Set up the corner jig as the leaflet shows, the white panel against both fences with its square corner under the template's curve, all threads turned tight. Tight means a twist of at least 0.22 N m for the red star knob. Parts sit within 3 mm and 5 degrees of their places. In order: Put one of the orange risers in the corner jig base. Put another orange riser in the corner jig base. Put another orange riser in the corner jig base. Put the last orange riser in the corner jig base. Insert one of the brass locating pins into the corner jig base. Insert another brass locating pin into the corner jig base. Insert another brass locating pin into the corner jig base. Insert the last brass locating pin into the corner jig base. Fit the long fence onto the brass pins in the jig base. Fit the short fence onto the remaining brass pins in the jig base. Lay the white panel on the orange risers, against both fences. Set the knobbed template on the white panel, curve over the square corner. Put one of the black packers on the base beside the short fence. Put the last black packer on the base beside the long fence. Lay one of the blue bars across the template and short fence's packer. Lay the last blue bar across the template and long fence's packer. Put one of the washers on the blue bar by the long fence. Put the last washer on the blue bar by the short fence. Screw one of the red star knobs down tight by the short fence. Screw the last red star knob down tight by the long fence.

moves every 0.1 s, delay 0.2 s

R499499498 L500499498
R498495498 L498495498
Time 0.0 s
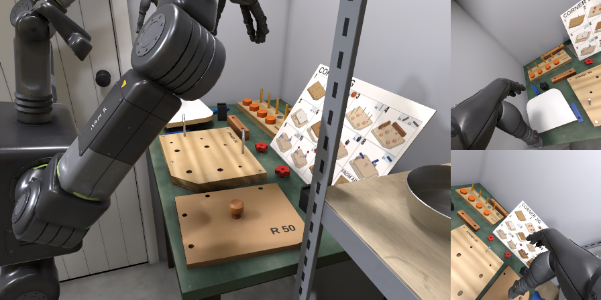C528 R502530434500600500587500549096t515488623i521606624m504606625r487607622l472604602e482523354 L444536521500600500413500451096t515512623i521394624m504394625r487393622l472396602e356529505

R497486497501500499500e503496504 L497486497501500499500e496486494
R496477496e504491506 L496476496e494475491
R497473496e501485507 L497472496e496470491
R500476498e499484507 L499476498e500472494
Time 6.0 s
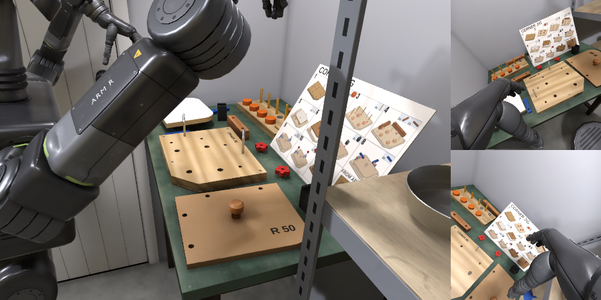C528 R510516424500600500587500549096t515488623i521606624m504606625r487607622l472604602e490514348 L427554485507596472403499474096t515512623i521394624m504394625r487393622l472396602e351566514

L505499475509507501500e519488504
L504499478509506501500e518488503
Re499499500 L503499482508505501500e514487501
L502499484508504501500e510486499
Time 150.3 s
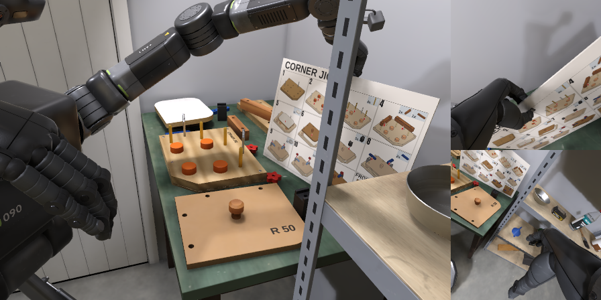C528 R455548303500600500597500525096t515488623i521606624m504606625r487607622l472604602e392543243 L567555432493599511416500446002t515462624i524445626m506445626r490460566l478461559e483527451

Lt500494498i499503499m500503498r500500499l501500499
Lt501488495i498505498m499505497r500500497l501500497
L499499501t501486494i498507497m499507496
Lt501487495r500500497l501500497
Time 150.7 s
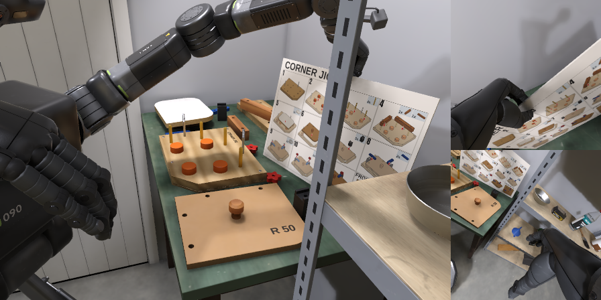C528 R455548303500600500597500525096t515488623i521606624m504606625r487607622l472604602e392543243 L568556432490599510416497446000t515461624i524447626m506447626r490460565l479461559e483528449

L499498500i498508497m500507497r500500497l500500498
L498495500l500500498
L498492500r500500497l500500498
L498491501500501500500
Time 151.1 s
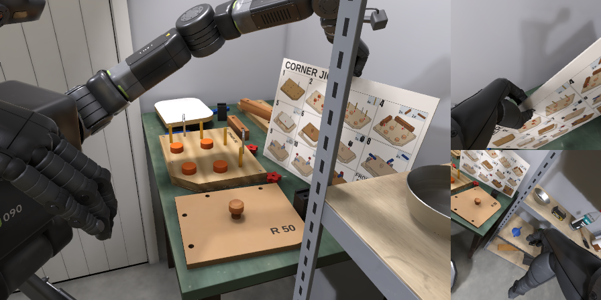C528 R455548303500600500597500525096t515488623i521606624m504606625r487607622l472604602e392543243 L568556432490599510416498446000t515461624i523448625m506447625r490460561l479460555e483528449

L498492502500502500500r500499497l500499498
L498493503500503500500
L497495504500504500500e497497504
L497497504499504500500r500499499l500499499e496497505
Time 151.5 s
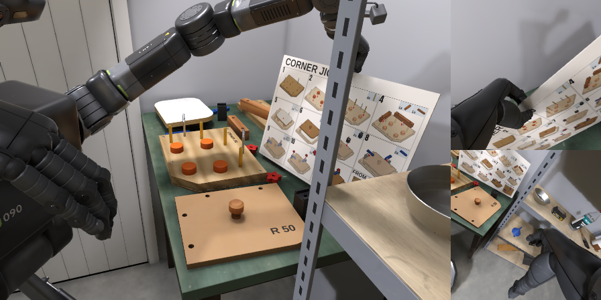C528 R455548303500600500597500525096t515488623i521606624m504606625r487607622l472604602e392543243 L568553433490599511415497447000t515461624i523448626m507447625r490460558l479460553e483527449

L497498504499504501500
L497498504500504501500
L497498504500504500500i499507497r499499499l500499499
L497498504500505500500
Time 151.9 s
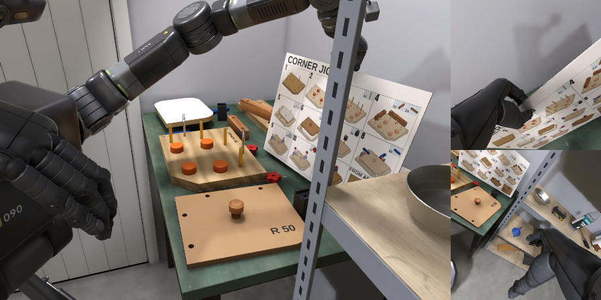C528 R455548303500600500597500525096t515488623i521606624m504606625r487607622l472604602e392543243 L567553435490599510412496453000t515461624i523448626m507447625r490459557l478459552e482526451

L497497503500504500500
L497497503500504500500
L497498504499504500500
L497498504499504501500
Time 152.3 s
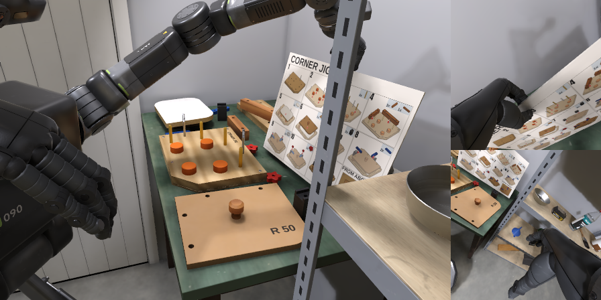C528 R455548303500600500597500525096t515488623i521606624m504606625r487607622l472604602e392543243 L566553436490599511409496458000t515461624i524448625m507447626r490458556l478458551e481527454

L497498504500504501500
L498498504500504500500
L498498503500504500500
L497497502500504500500
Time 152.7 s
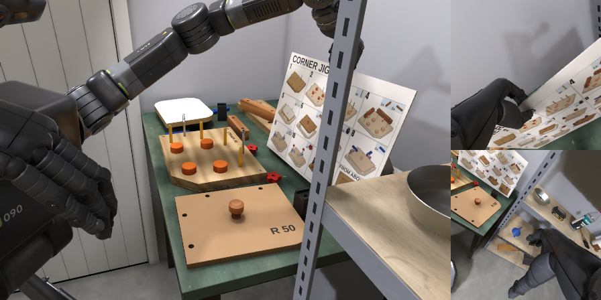C528 R455548303500600500597500525096t515488623i521606624m504606625r487607622l472604602e392543243 L566553438490599511407495464000t515461624i524448625m507447625r490458556l478458551e480528457

L497497502500503500500
L497498502500503500500
L498498502499502501500
hold
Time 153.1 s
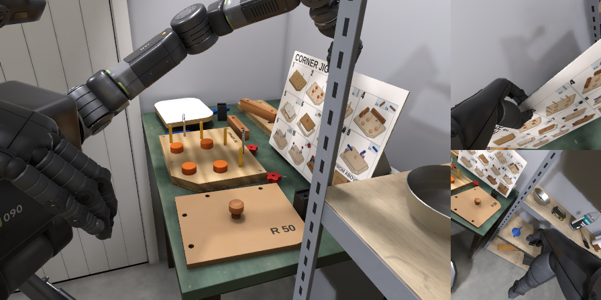C528 R455548303500600500597500525096t515488623i521606624m504606625r487607622l472604602e392543243 L565553439490599512405495469000t515461624i524448625m507447625r490458556l478458551e479528459

L498498500500501500500t502487495m499507496r500499500
hold
hold
L499497500
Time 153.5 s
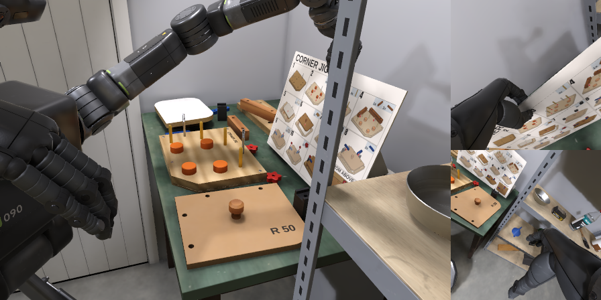C528 R455548303500600500597500525096t515488623i521606624m504606625r487607622l472604602e392543243 L565553440490599511405494471000t515461624i524448625m507447625r490458556l478458551e479529460

hold
L499499499
L499501499
L498502500
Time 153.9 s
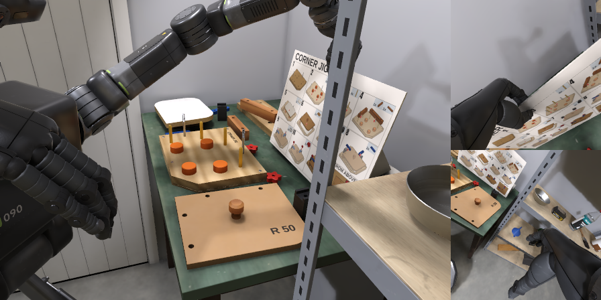C528 R455548303500600500597500525096t515488623i521606624m504606625r487607622l472604602e392543243 L565553440490599511405494471000t516461624i524448625m506448625r490457556l478458551e479529460

L498502500
L498501500
L499501500
L499501500
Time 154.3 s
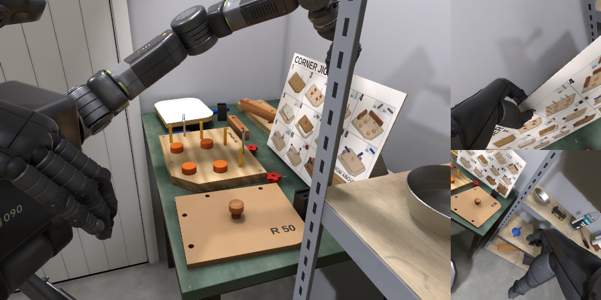C528 R455548303500600500597500525096t515488623i521606624m504606625r487607622l472604602e392543243 L565554440490599512404494471000t516461624i524448625m506447625r490457556l478458551e479529461

L499501499
hold
L498498500
hold
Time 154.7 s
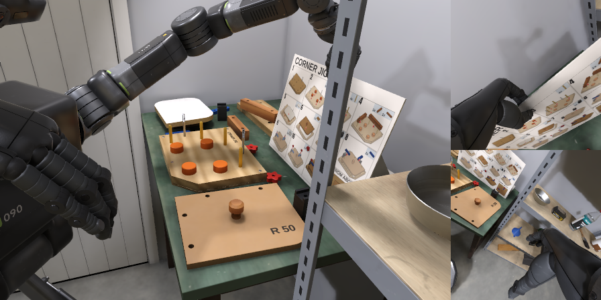C528 R455548303500600500597500525096t515488623i521606624m504606625r487607622l472604602e392543243 L565556440490599512404494471000t516461624i524448625m506448625r490457556l478458551e479530461

hold
hold
hold
hold
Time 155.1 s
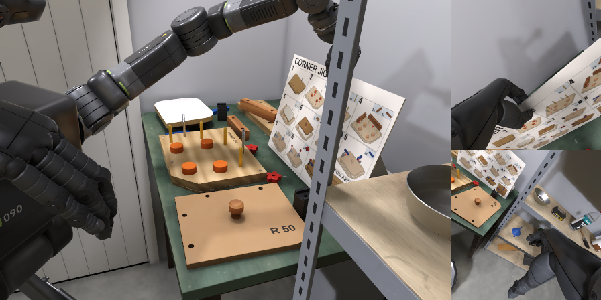C528 R455548303500600500597500525096t515488623i521606624m504606625r487607622l472604602e392543243 L565556440490599511405494471000t516461624i524448625m506447625r490457556l478458551e479530461

L498497499
hold
hold
hold
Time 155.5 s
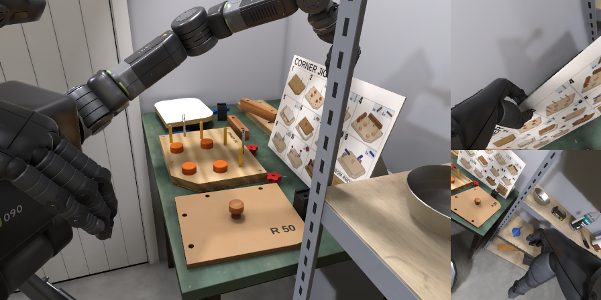C528 R455548303500600500597500525096t515488623i521606624m504606625r487607622l472604602e392543243 L565556440490599511405494471000t516461624i524448625m506447625r490457556l478458551e479530461

Lt501493498i499503499m500503499
Lt501500500i500501500m500501500
Lt500501500i500499500m500499500
L499497500t500501500i500499500m500498500
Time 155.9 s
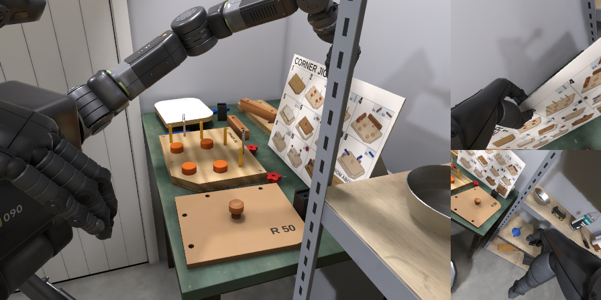C528 R455548303500600500597500525096t515488623i521606624m504606625r487607622l472604602e392543243 L565556440490599511405494471000t516461624i524447626m507447626r490457556l478458551e479530461

L501499501500500499500t500502499i500498499m500498499
L504501502501500498500t500503500i500497500m500497500
L507502503t499508500i500489500m500491500r500501502l501502502
L509501503501500498500i500488500r500502506l500501502
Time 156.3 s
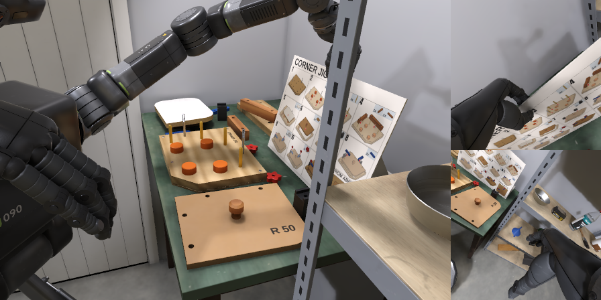C528 R455548303500600500597500525096t515488623i521606624m504606625r487607622l472604602e392543243 L566556440491599512404495471003t516463624i524445625m507445625r490457556l478458551e479530461

L510502503i499493499m500494499r500501505l500501504
L510502503501500497500i499499499m499497499r500501503l500501503
L511502503i499501500r500500502l501502504
L511503504501500497500m499500500r500500502l501501503
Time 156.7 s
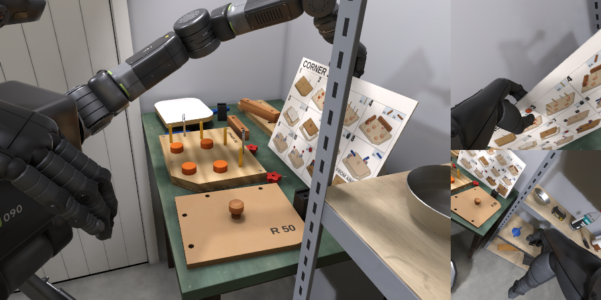C528 R455548303500600500597500525096t515488623i521606624m504606625r487607622l472604602e392543243 L571557442493599513404497471021t515471624i524434625m507435625r490459561l478459554e481531459

L512504504501500497500i500501501m500501500r500500502l501501504
L511504504501500497500i500502500r500500502l500500502
L511504504501500497500m500502500r500500502l500500502
L510504504500500497500
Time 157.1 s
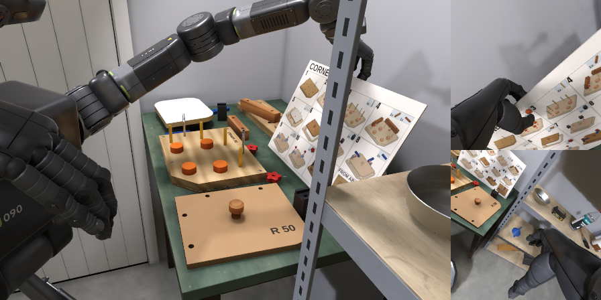C528 R455548303500600500597500525096t515488623i521606624m504606625r487607622l472604602e392543243 L576559443497599514404502471021t515471624i524435626m506434625r490459564l479461559e483533457

L509503503500500497500m500501500r500501501e503501496
L508503503501500498500
L507502502501500498500
L506502502
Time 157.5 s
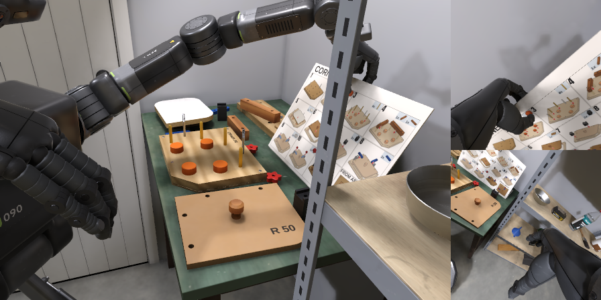C528 R455548303500600500597500525096t515488623i521606624m504606625r487607622l472604602e392543243 L581561445501599515404505471020t515471624i523436625m506435625r490460566l478461560e484534455

L504502502500500498500
L503502501
L501500501
Li500499500
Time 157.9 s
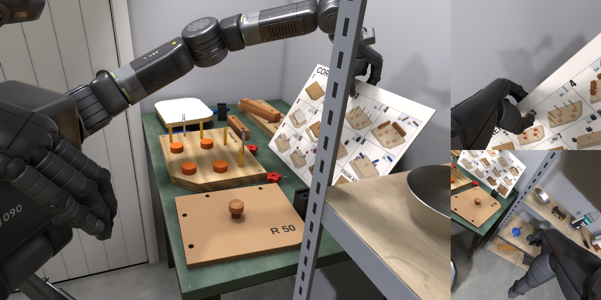C528 R455548303500600500597500525096t515488623i521606624m504606625r487607622l472604602e392543243 L584563446503599515405507471020t515471624i523436625m506435625r490460566l478461560e486535454

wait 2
Lt500506500i500493500m500494500
L499497500t500512500i500488500m500488500
Lt500513500i500488500m500487500
L499497500
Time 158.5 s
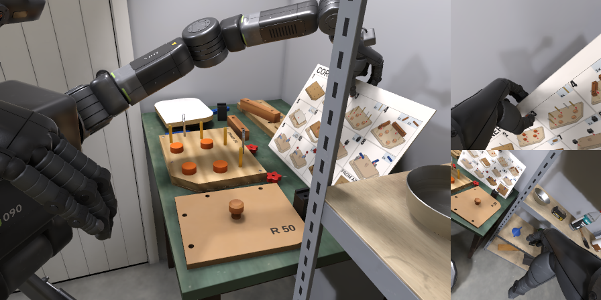C528 R455548303500600500597500525096t515488623i521606624m504606625r487607622l472604602e392543243 L585563446503599515405508471023t515472624i523434625m506434625r490460566l478461560e486535454

L499492500
L500484500
L502475500
L500470499
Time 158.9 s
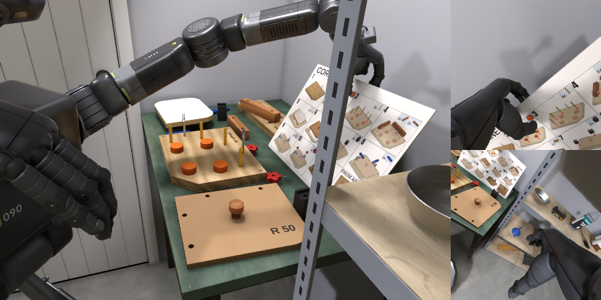C528 R455548303500600500597500525096t515488623i521606624m504606625r487607622l472604602e392543243 L585562446503599515405507471047t515485624i523422625m506422625r490460566l478461560e486535453

L488473490500501500500
L475479481499502500500
L464485475498502500500e480483527
R499498503 L460489473498502501500
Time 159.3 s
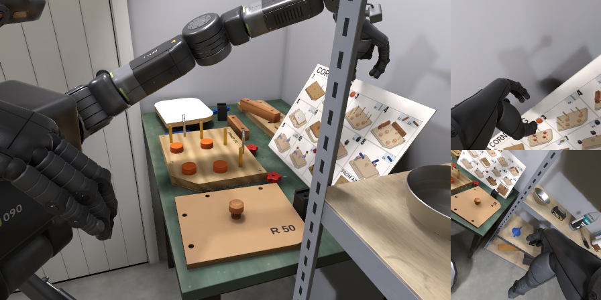C528 R455548303500600500597500525096t515488623i521606624m504606625r487607622l472604602e392543243 L584551444503599515404507471048t515485624i523422625m506421625r490460566l478461560e486531447

R503497511 L459492471498503501500
R508496522 L459494469498503501500
R512495533 L460496469498503502500
R515493541 L459497469497503502500e487494512
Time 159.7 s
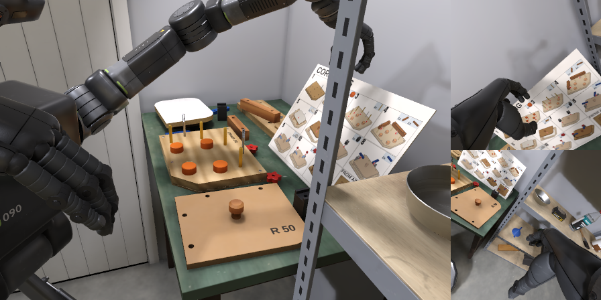C528 R455548305500600500597500525096t515488623i521606624m504606625r487607622l472604602e394542244 L568546433504599512403507475048t515485624i523422625m506421625r490460566l478461560e478526458

R516492544 L459499470497503501500e488494510
R515493545 L458500470498503501500e490495508
R514495542500499500500 L458500470498503502500e493495504
R512498535 L458501469497503502500e494495502
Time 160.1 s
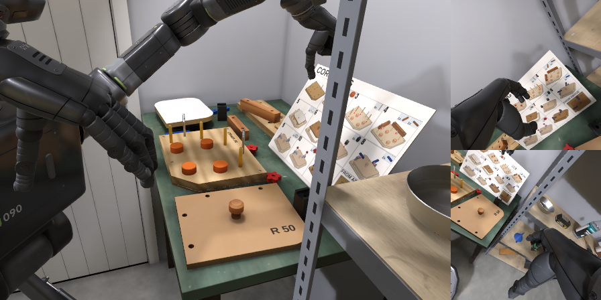C528 R462545321500600500597500525096t515488623i521606624m504606625r487607622l472604602e407533252 L551545420503600509402505479048t515485624i523422625m506421625r490460566l478461560e473524464

R507507522 L458502468497503502500e494494501
R502513509 L459502468498503501500
R499510501 L458500468498503501500
L458501468498503502500
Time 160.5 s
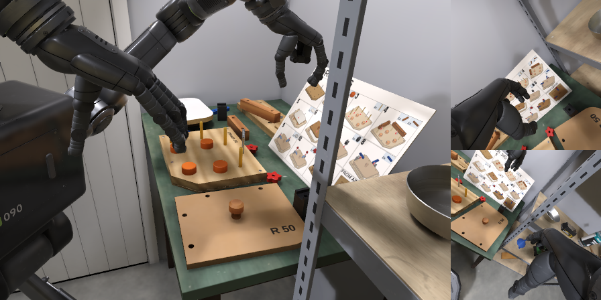C528 R468546336499600500597501526096t515488623i521606624m504606625r487607622l472604602e418527261 L533546407502600506401503483048t515485624i523422625m506421625r490460566l478461560e469521466

L460501469498503501500e496489492
L462502472498503501500e495488491
L466501475498503501500e496490490
L471501479498502501500e498492490
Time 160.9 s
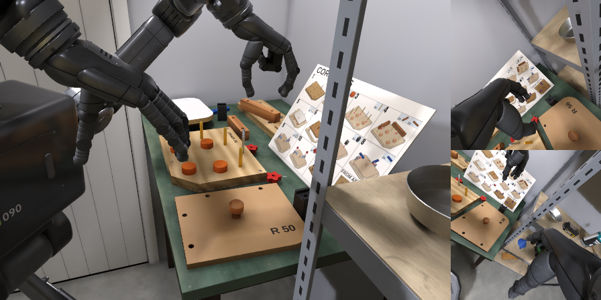C528 R468548336500600500597500526096t515488623i521606624m504606625r487607622l472604602e418528261 L516547394502600503401502488048t515485624i523422625m506421625r490460566l478461560e468518463

L476500482498502501500e498492491
L481499487
L489500493
hold
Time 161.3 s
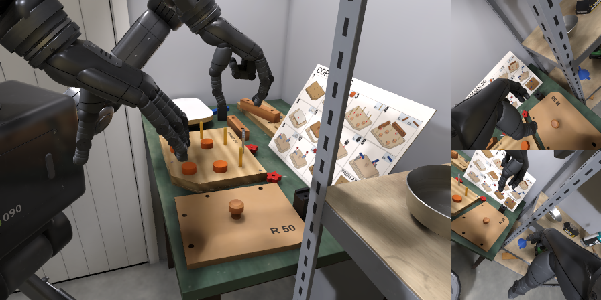C528 R468548336500600500597500526096t515488623i521606624m504606625r487607622l472604602e418528261 L503548384501600500400501491048t515485624i523422625m506421625r490460566l478461560e466513459

hold
hold
hold
hold
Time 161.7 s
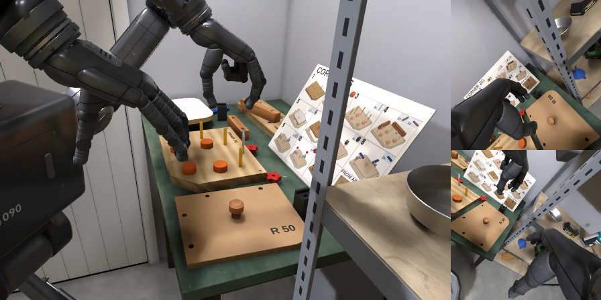C528 R468548336500600500597500526096t515488623i521606624m504606625r487607622l472604602e418528261 L500548383500600500400500491048t515485624i523422625m506421625r490460566l478461560e466512458

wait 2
R499499499 B500500502
B499501509
B499503520
B498504530
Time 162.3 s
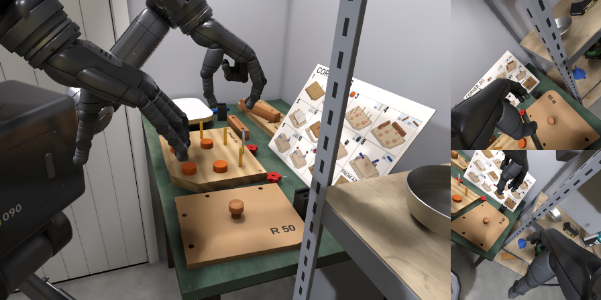C528 R468548336500600500597500526096t515488623i521606624m504606625r487607622l472604602e418528261 L501548383500600500400500491048t515485624i523422625m506421625r490460566l478461560e466513459

B498505539
R498499502 B497506547
B497507555
B496508562
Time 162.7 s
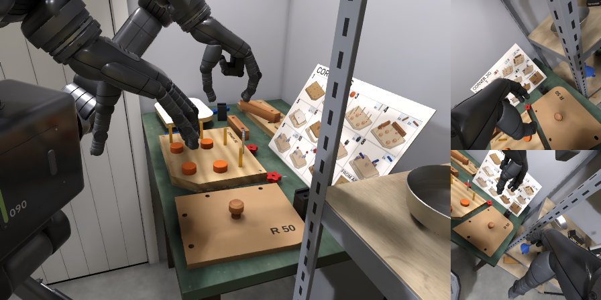C528 R471548345500600500594500534096t515488623i521606624m504606625r487607622l472604602e428528266 L499548394500600500402500483048t515485624i523422625m506421625r490460566l478461560e458513467

B496509569
B495510574
B495510576
B495510578
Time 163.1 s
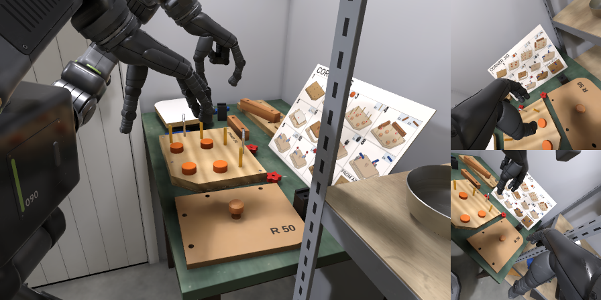C528 R474548365500600500586500551096t515488623i521606624m504606625r487607622l472604602e448528279 L493548419500600500407500464048t515485624i523422625m506421625r490460566l478461560e439513483

B495510578
B495510578
B495510574
B495509571
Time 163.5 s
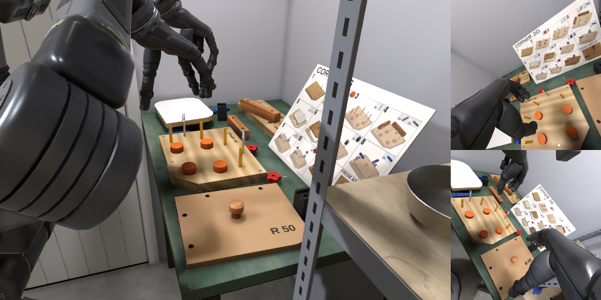C528 R474548392500600500571500570096t515488623i521606624m504606625r487607622l472604602e468528302 L479548448500600500418500443048t515485624i523422625m506421625r490460566l478461560e412513497

B496509567
B496508560
B497507553
B497506546
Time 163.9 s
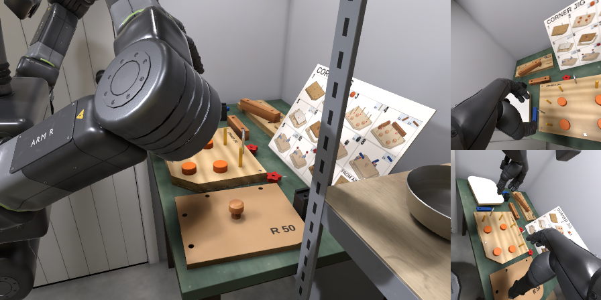C528 R467548415500600500554500584096t515488623i521606624m504606625r487607622l472604602e482528326 L460548472500600500432500426048t515485624i523422625m506421625r490460566l478461560e384513504

B498504536
B498503526
B499502516
B500501508
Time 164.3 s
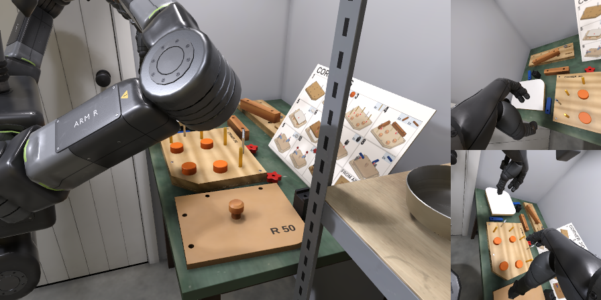C528 R460548429500600500542501591096t515488623i521606624m504606625r487607622l472604602e488528343 L446548484500600500443500418048t515485624i523422625m506421625r490460566l478461560e365513506

B501500507
B502498516
B504497529
B506496541
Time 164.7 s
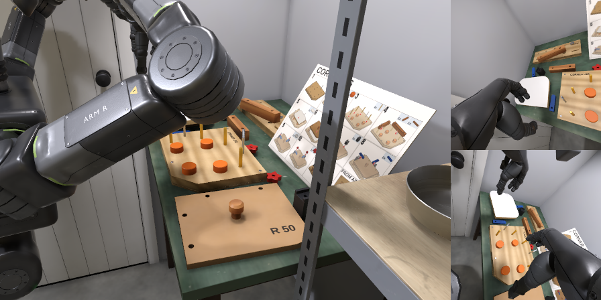C528 R459548432500600500538500592096t515488623i521606624m504606625r487607622l472604602e489528347 L442548487500600500446500416048t515485624i523422625m506421625r490460566l478461560e361513505

L500499500 B507495551
B508495559
B510494566
B511493572
